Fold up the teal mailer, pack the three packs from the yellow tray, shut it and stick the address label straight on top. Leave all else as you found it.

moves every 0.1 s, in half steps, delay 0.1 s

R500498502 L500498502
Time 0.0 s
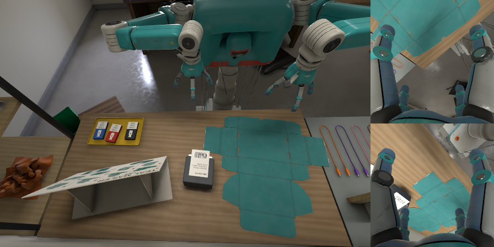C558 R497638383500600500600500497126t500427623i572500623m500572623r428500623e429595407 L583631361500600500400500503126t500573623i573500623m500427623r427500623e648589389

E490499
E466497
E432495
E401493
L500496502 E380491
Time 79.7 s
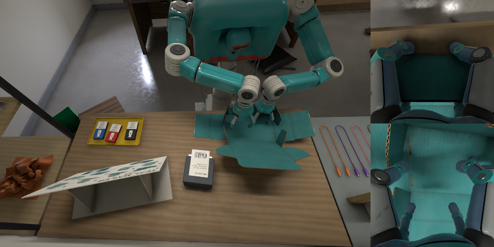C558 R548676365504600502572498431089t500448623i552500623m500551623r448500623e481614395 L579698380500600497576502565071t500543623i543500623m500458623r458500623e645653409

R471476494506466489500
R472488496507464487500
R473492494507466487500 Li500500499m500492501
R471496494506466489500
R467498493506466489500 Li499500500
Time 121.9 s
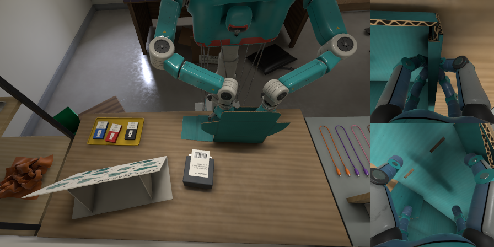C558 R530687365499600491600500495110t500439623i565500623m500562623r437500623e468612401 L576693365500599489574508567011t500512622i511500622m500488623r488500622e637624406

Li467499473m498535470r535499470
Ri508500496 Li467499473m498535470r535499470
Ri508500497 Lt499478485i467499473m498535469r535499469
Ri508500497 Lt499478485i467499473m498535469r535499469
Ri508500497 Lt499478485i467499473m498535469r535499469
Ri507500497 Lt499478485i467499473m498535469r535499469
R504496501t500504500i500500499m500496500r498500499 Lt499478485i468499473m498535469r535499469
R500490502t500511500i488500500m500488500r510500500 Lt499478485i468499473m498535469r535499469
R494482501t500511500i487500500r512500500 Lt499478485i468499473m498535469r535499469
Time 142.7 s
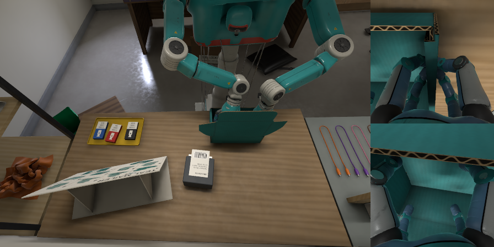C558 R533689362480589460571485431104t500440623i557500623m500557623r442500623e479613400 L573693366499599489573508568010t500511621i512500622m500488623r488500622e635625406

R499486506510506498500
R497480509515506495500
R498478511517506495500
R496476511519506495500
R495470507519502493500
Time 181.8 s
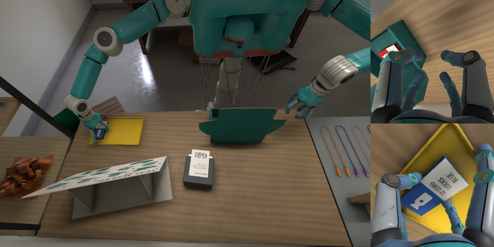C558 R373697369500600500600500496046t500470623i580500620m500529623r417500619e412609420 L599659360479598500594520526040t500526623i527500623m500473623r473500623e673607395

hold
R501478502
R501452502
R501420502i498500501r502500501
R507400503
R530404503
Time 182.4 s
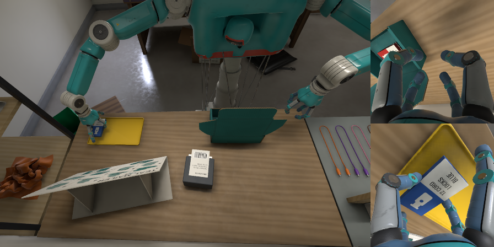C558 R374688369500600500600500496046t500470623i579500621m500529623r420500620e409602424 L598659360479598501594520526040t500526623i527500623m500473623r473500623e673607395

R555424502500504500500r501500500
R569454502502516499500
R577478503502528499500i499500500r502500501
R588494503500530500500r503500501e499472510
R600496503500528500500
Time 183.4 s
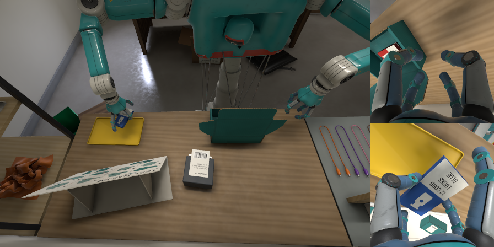C558 R417671370499600500592500460046t500470623i575500622m500529623r425500622e406583433 L598659360479598500594520526040t500526623i527500623m500473623r473500623e673607395

R607494503502526499500
R607496503502526499500
R607496503500528500500e514516457
R609496502500528500500
R607496503500528500500
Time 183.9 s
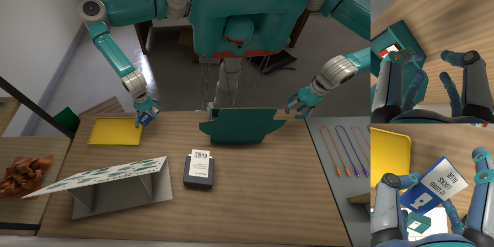C558 R446670370500600500579500438046t500470623i575500622m500529623r424500622e408587424 L598659360479598500594520526040t500526623i527500623m500473623r473500623e673607395

R607496503500528500500
R609494502499528498500
R608496500499530498500
R607498498500532500500
R608498497500530500500e564530424
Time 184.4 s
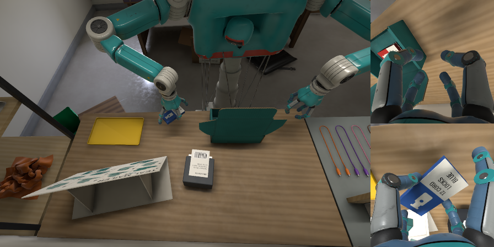C558 R476670370500600500560500420046t500470623i575500622m500529623r424500622e417596408 L599659360479598500594520526040t500526623i527500623m500473623r473500623e673607395

R608498493500526500500
R608500493500528500500
R607500491500530500500
R607500491498530501500
R607500491497530499500
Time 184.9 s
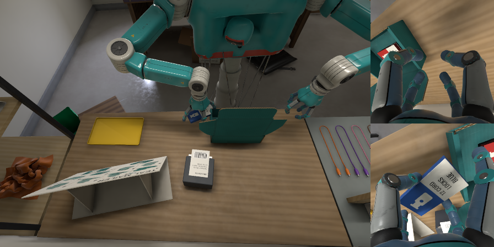C558 R505670369500600500536500407046t500470623i575500622m500529623r424500622e437604389 L599659360479598500594520527040t500526623i527500623m500473623r473500623e673607395

R609500490499532498500
R605500492500532500500
R592502493500534500500
R577508493499534498500
R567536495499522498500
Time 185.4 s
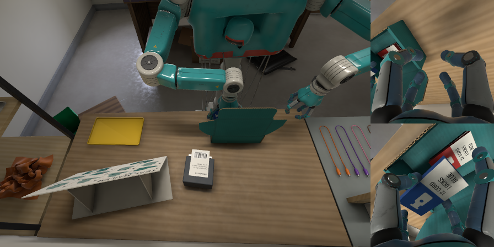C558 R534671366500600500507500400046t500470623i575500622m500529623r424500622e462611378 L599659360479598500594520527040t500526623i527500623m500473623r473500623e673607395

R558562495e563532499
R535566495
R512554497
R500538500
R498524501
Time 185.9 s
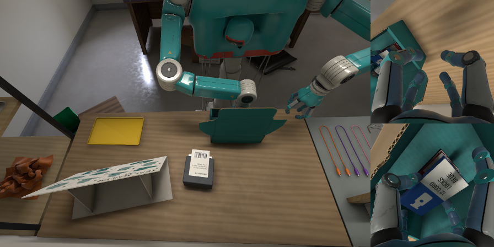C558 R546686364500600500497500400046t500470623i575500622m500529623r424500622e476619378 L599659360479598501594520526040t500526623i527500623m500473623r473500623e673607395

R500510500
hold
R499498503
hold
Rt500514495m500482493
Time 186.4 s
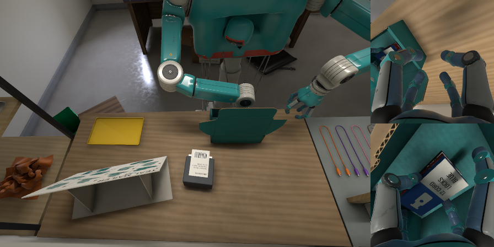C558 R546689364501600500497500400046t500470623i575500622m500529623r424500622e476621379 L599659360479598500594520526040t500526623i527500623m500473623r473500623e673607395

Rt500505499m500493499
Rt500499500m500501500
Rt500498500m500502500
Rt500497500m500503500
Rt500496500m500503500
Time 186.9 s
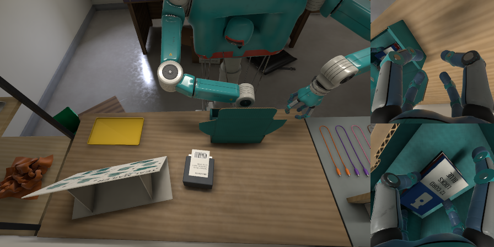C558 R546689364501600500497500400050t500468623i575500622m500532623r424500622e476621379 L599659360479598500594520526040t500526623i527500623m500473623r473500623e673607395

Rt500495500i509500495m500505500r490500495
Ri514500492r488500494
Rr486500491
Ri513500491r489500492
Ri509500494r491500493
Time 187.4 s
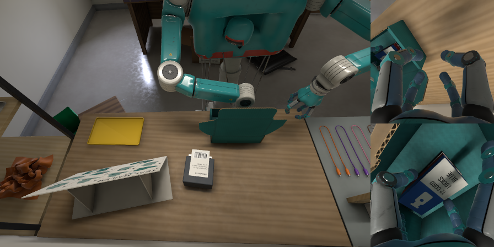C558 R546689364501600500497500400061t500463623i586500616m500537623r414500616e476621379 L599659360479598500594520526040t500526623i527500623m500473623r473500623e673607395

Ri507500495
R500494500r496500497
R499482503i501500499
R499466503
R499448503
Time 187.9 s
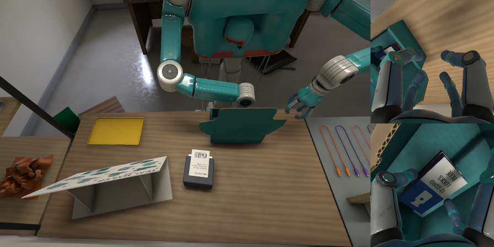C558 R546688364501600500497500400061t500463623i596500609m500537623r404500609e475621379 L599659360479598501594520526040t500526623i527500623m500473623r473500623e673607395

R500436504i502500498
R497432507501494502500
R488436507501484502500
R485446509500476500500
R481456511500472500500i502500498
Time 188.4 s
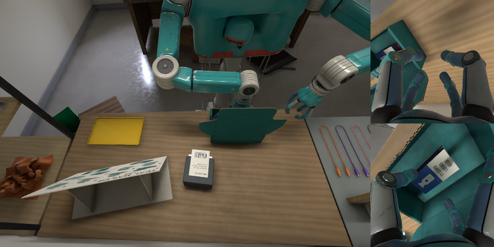C558 R544672365500600500503500400061t500463623i595500610m500537623r404500609e473613377 L599659360479598500594520526040t500526623i527500623m500473623r473500623e673607395

R478462511500470500500e479470496
R480466510500472500500
R488480507500482500500
hold
hold
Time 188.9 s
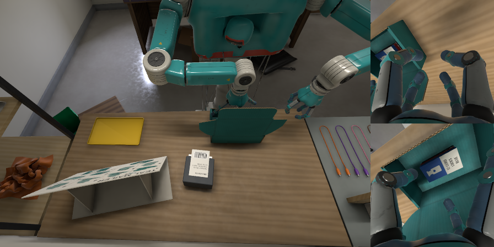C558 R540664367500600500526500403061t500463623i595500610m500537623r404500609e468606376 L599659360479598500594520526040t500526623i527500623m500473623r473500623e673607395

hold
B491500500
B475500500
B463500500
B459500499
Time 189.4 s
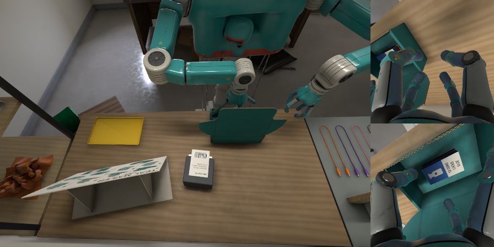C558 R540664371500600501527501404061t500463623i595500610m500537623r404500609e468606381 L599660364479598501594520527040t500526623i527500623m500473623r473500623e673607400

B464500499
B476500499
hold
hold
hold
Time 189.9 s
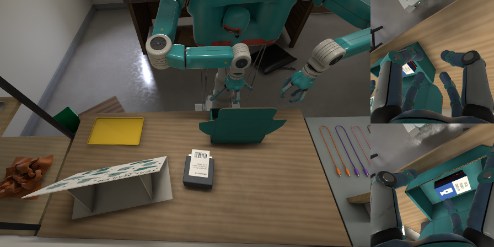C558 R540663388500600500527500404061t500463623i595500610m500537623r404500609e468606395 L599659381479598500594520527040t500526623i527500623m500473623r473500623e673607415

R499496503
hold
hold
hold
E507499
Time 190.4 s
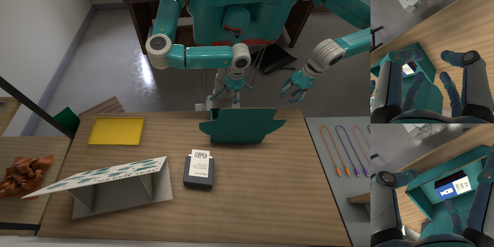C558 R540663388500600500526500404061t500463623i595500610m500537623r404500609e468606396 L599659381479598500594520527040t500526623i527500623m500473623r473500623e673607415

E529494
E559488
E583483
E587483
E568487
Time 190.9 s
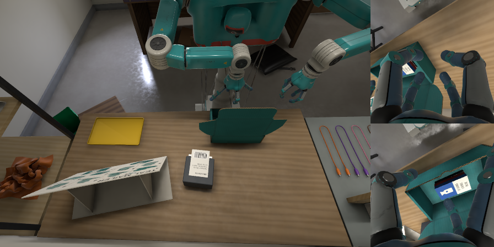C558 R540663387500600500526500404061t500463623i595500610m500537623r404500609e468606396 L599659380479598500594520527040t500526623i527500623m500473623r473500623e673607415

hold
hold
hold
hold
hold
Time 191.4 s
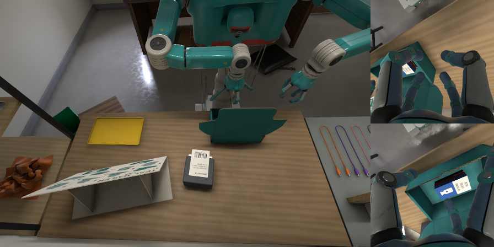C558 R540663387500600500526500404061t500463623i595500610m500537623r404500609e468606396 L599659380479598500594520527040t500526623i527500623m500473623r473500623e673607415

hold
hold
Rt500498501i501500499m500502501r501500501
Rt500489503i496500503m500511502r506500505
Rt500477503i487500509m500523502r515500510
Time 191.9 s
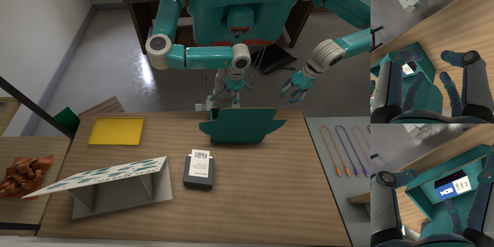C558 R540663387500600500526500404062t500462623i595500610m500538623r404500609e468606396 L599659380479598500594520527040t500526623i527500623m500473623r473500623e673607415

Rt500473500i481500511m500530500r520500512
Rt500476498i484500508m500526498r518500510
Rt500487497i491500503
Rt500492498i498500500
Rt500497499
